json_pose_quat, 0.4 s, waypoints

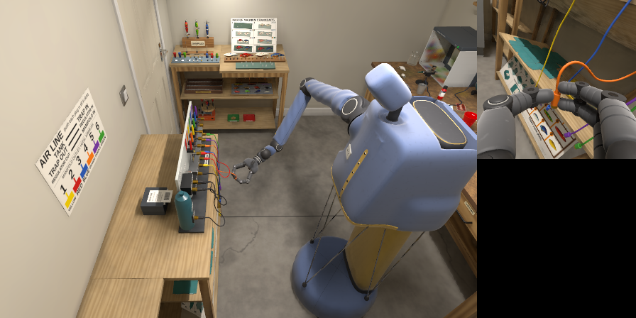R 661 -384 655, 76 58 -28, 65 -65 39, 5, tips 0 -15 158, 15 11 160, -15 12 160. Base. Camera 657 935 2076, -1 -73 -69, -100 1 0
{"arm": {"position": [0.661, -0.384, 0.655], "rotation": [0.069, -0.688, -0.411, -0.594], "gripper": 0.005, "thumb": [0.000, -0.015, 0.158], "index": [0.015, 0.011, 0.160], "middle": [-0.015, 0.012, 0.160]}, "base": [0.000, 0.000, 0.000]}

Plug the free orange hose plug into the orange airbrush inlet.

{"arm": {"position": [0.647, -0.355, 0.755], "rotation": [0.099, -0.572, -0.629, -0.518], "gripper": 0.000, "thumb": [0.000, 0.002, 0.147], "index": [0.015, -0.003, 0.152], "middle": [-0.015, -0.002, 0.152]}}
